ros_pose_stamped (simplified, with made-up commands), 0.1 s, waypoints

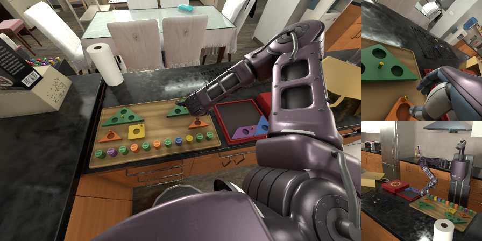R 429 -230 62, 0 0 -100, 59 -80 0, 30, tips 12 18 105, 20 60 105, 5 61 105, -8 34 55, -18 33 50. Base. Head -19 56. Camera 119 -25 545, 53 -18 -83, -32 -95 0
pose: {position: {x: 0.4290, y: -0.2301, z: 0.0619}, orientation: {x: -0.950, y: -0.313, z: -0.003, w: 0.001}}
gripper: {position: 0.0303}
thumb: {thumb_x: 0.0125, thumb_y: 0.0177, thumb_z: 0.1047}
index: {index_x: 0.0196, index_y: 0.0605, index_z: 0.1052}
middle: {middle_x: 0.0054, middle_y: 0.0607, middle_z: 0.1047}
ring: {ring_x: -0.0084, ring_y: 0.0336, ring_z: 0.0554}
little: {little_x: -0.0180, little_y: 0.0328, little_z: 0.0498}
base: {forward: 0.0000, left: 0.0000, turn_left: 0.000}
head: {pan: -0.325, tilt: 0.970}

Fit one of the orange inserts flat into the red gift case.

pose: {position: {x: 0.4289, y: -0.2298, z: 0.0544}, orientation: {x: -0.949, y: -0.316, z: 0.000, w: 0.001}}
gripper: {position: 0.0234}
thumb: {thumb_x: 0.0125, thumb_y: 0.0237, thumb_z: 0.1047}
index: {index_x: 0.0196, index_y: 0.0555, index_z: 0.1052}
middle: {middle_x: 0.0054, middle_y: 0.0567, middle_z: 0.1057}
ring: {ring_x: -0.0085, ring_y: 0.0337, ring_z: 0.0549}
little: {little_x: -0.0182, little_y: 0.0325, little_z: 0.0484}
base: {forward: 0.0001, left: 0.0006, turn_left: 0.001}
head: {pan: -0.321, tilt: 0.969}
